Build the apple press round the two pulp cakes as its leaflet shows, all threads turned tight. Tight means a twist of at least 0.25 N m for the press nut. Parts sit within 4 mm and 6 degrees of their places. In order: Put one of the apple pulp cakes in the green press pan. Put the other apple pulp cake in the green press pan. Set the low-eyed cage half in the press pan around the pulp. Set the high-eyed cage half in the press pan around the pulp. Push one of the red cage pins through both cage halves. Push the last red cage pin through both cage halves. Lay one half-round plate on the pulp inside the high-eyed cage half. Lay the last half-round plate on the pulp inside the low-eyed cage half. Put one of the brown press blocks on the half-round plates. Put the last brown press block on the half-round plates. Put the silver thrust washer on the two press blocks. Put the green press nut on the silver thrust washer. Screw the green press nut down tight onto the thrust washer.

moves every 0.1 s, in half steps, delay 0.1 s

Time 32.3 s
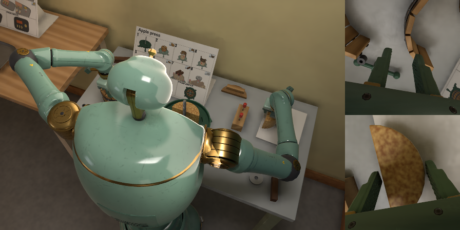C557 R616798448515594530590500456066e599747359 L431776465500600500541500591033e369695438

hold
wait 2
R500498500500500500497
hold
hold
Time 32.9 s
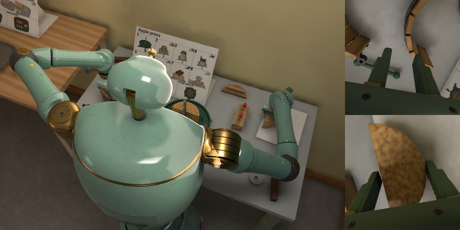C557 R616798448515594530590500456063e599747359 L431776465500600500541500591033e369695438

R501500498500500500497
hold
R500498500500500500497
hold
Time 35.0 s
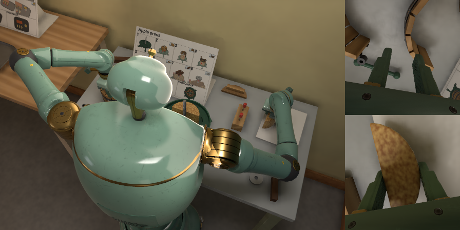C557 R616798448515594530590500456046e599747359 L431776465500600500541500591033e369695438

R500500500500500500497
R500500500500500500497
hold
R500500500500500500497
hold
R500500500500500500497
hold
R500498500500500500497
R500490500
R499480497500502500497
R492466494501504498500
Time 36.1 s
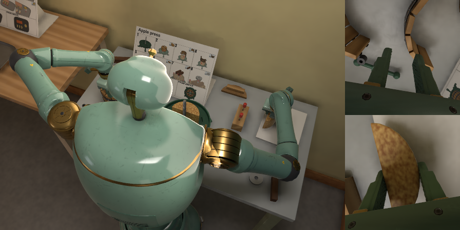C557 R616796447515594530590500456045e600746359 L431776465500600500541500591033e369695438

R479460488503508499500e505492489
R458458476502516501500e504496482
R439462464499524502500e503496479
R423462457499530502500
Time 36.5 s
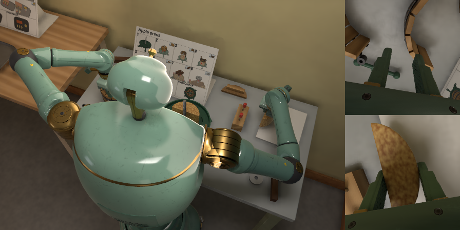C557 R608788443518594529584500446045e601745355 L431776465500600500541500591033e369695438

R412460451500536500500
R406460446500538500500
R403458447499538502500
R402458449499538502500
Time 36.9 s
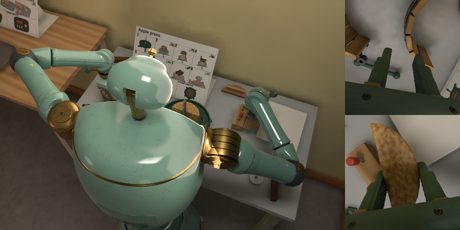C557 R588779432526594523566500425045e602743355 L431776465500600500541500591033e369694438

R402458451499538502500
R404460459499538502500
R409462468499534502500
R413464474499532502500
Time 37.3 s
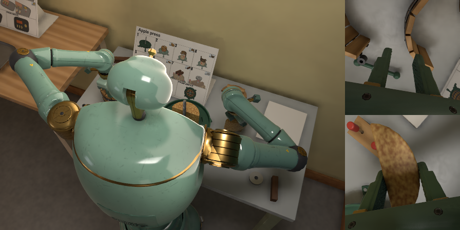C557 R567771423531594515543501410045e605735371 L431776465500600500541500591033e369694438

R416464477497534501500
R413462483497534501500
R406460488500534500500e448406637
R398458491500536500500e426390636
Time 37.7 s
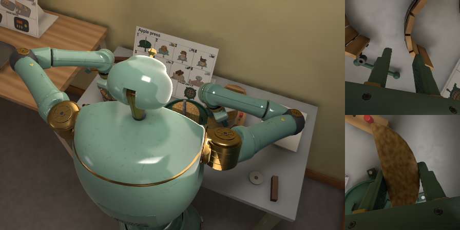C557 R547764420533594507519501402045e599717399 L431776465500600500541500591033e369695438

R393456497500538500500e406384622
R390456503500540500500
R387460504500540500500
R386468506502540501500
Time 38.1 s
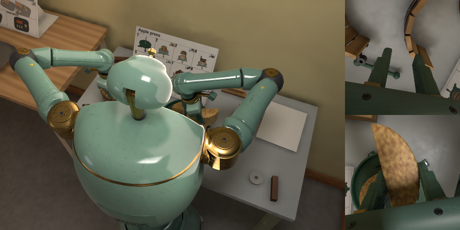C557 R524755420535594496490500401045e577696422 L431776465500600500541500591033e369694438

R388496506501538503500e393486547
R394528505501536503500e403524536
R420564504501528503500e425556522
R450588503502516501500e454578509
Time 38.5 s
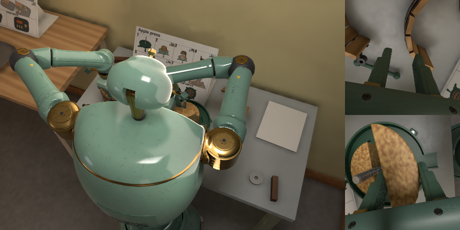C557 R503761422532594488464500407045e557699430 L431776465500600500541500591033e369694438

R476586500500508500500
R491566500
R497534501
hold
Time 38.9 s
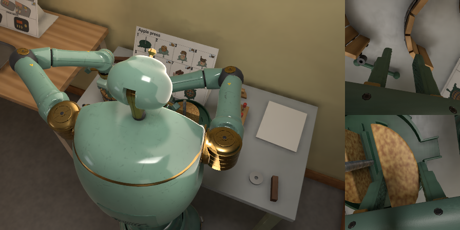C557 R500776422532594486461500408045e553712430 L431776465500600500541500591033e369695438

R499498497
R499498497
hold
hold
R514502509
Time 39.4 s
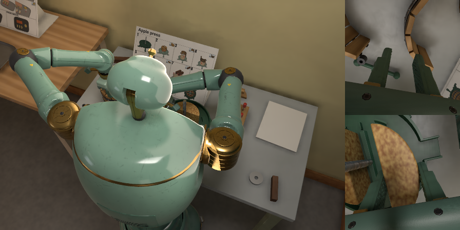C557 R499776422532594487461500408045e553712430 L431776465500600500541500591033e369695438

R527506517
R527508517502502501500
R521508512
R511510505
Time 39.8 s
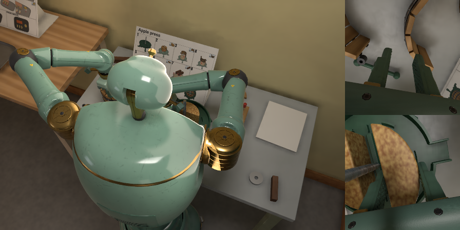C557 R504778425531594487460500408045e559713428 L431776465500600500541500591033e369695438

R502512501
R498514499
R498514499
R500514500
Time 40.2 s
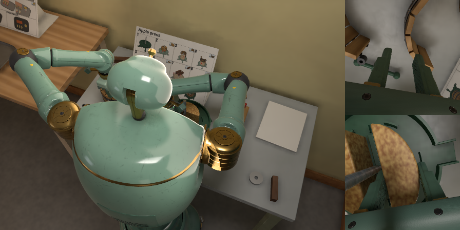C557 R505781426531594487460500408045e559716427 L431776465500600500541500591033e369695438

R501510498e501518494
R501504498e502512496
hold
hold
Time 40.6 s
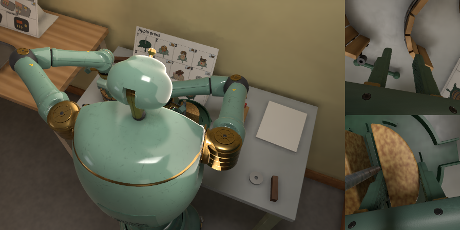C557 R505783426531594487460501408045e559719427 L431776465500600500541500591033e369695438

hold
R501500498500500500515
hold
hold
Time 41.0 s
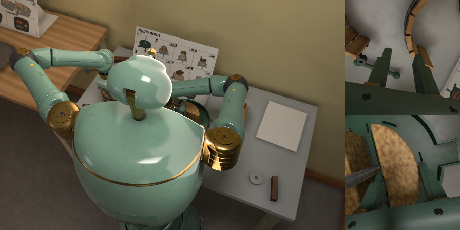C557 R505783425532594487460500408060e559719427 L431776465500600500541500591033e369695438

R500500500
R497500501
R487498505
R476498508
R472496511
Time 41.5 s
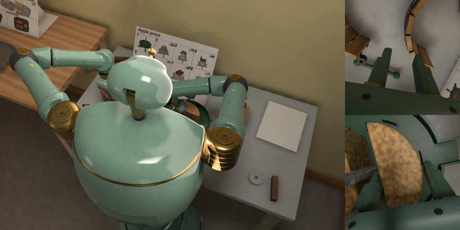C557 R503783426532594487460500408060e556718428 L431776465500600500541500591033e369695438

R476496513
R492498512
R508500511
R516500512
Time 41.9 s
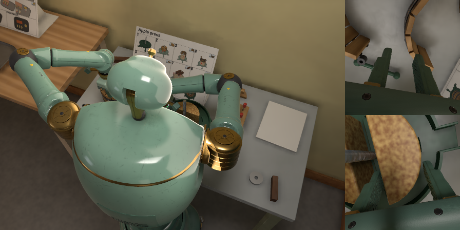C557 R500783429532594487460500408060e554718428 L431776465500600500541500591033e369695438

R516500512
R510500507
hold
hold
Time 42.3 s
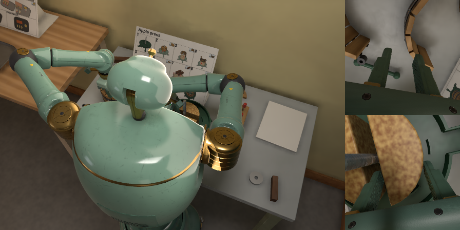C557 R503783431531594487460500408060e556718428 L431776465500600500541500591033e369695438

R501468498 L482516509
R501432498e504448511 L467534518500502500500
R498404499e506424512 L462548519
R498386499e502404510 L465554517
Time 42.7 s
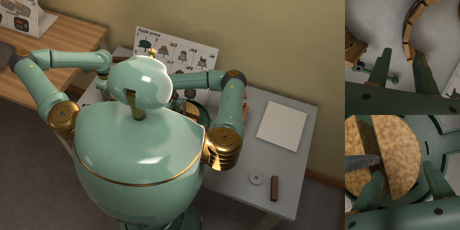C557 R503773431531594487461500408060e557708430 L427781467500600500541500591033e367698437

R503378499e503394504 L480548510
R511380501499500502500e514402493 L492538503
R538400509500500504500 L500520500
R568426519501500507500
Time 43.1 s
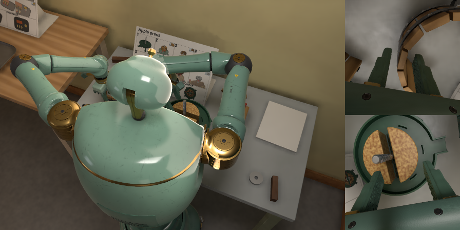C557 R505748432530595488461501408060e562688428 L423791470500600500541500591033e368702437

R593470529504500511500 L503498499
R605510535506500512500e607542453
R608536534504500511500e600568448
R604546532504500511500
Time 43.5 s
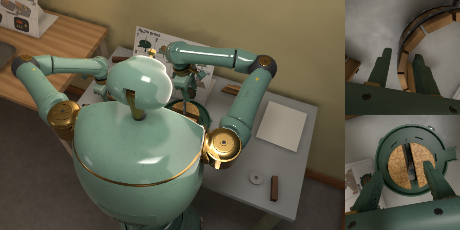C557 R525745438522597491461500408060e584694418 L423791469500600500541500591033e368702437

R602550533506500512500
R603552534506500510500
R603552534506500510500
R603552534506500512500e544564430
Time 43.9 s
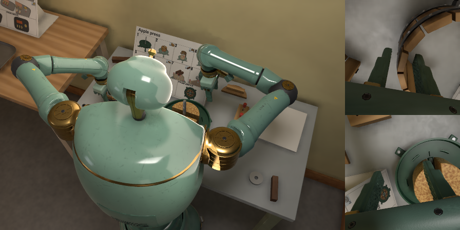C557 R547756445513599494461500408060e598709403 L423791469500600500541500591033e367702437

R603552534506500512500e534560434
R602554533506500510500e522552444
R598560531506498510500
R590562530507498508500
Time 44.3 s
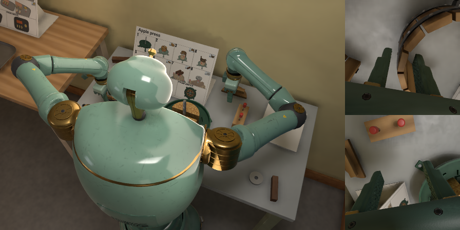C557 R569768452504600497461499408060e604720391 L423791469500600500541500591033e368702437

R565556522506500505500
R539546512
R517526506502500501500
R504508502
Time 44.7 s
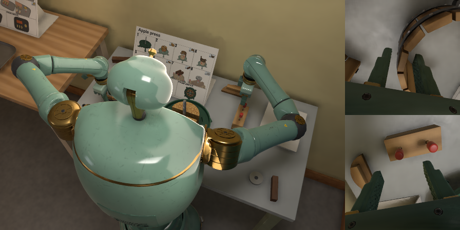C557 R582779456500600500461500408060e603725388 L423791469500600500541500591033e368702437

hold
hold
L500498500500500500467
hold
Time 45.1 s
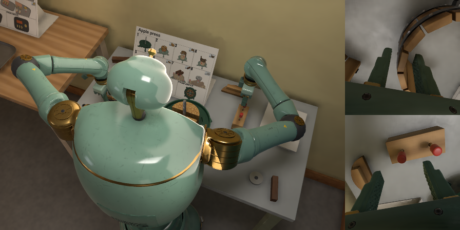C557 R582779456500600500461500408060e603725387 L423791469500600500541500591033e368702437

hold
L499500497
L499494497
L499468497
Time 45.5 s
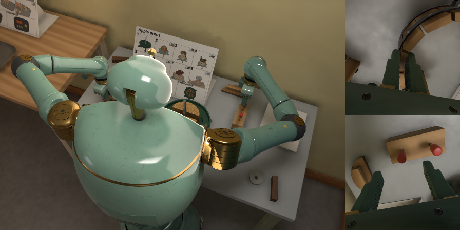C557 R582779456500600500461500408060e603725387 L423791469500600500541500591009e367702437

L504438500500504500500
L529428499500526500500
L556430498500550500500
L577438497500566500500
